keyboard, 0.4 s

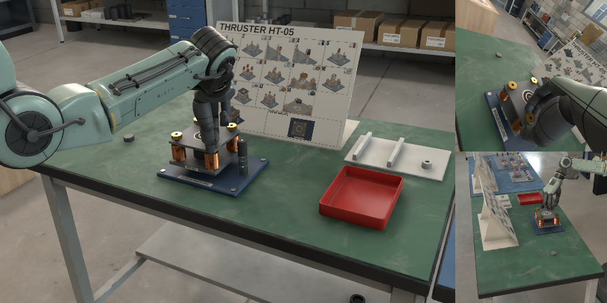R -61 455 902, 1 100 0, -3 0 100, 30, tips 19 32 149, 31 81 150, 8 81 150, -13 48 79. Base. Camera 565, -2 47 88, 100 5 0

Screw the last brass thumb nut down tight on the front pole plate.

> d1 q34 x1
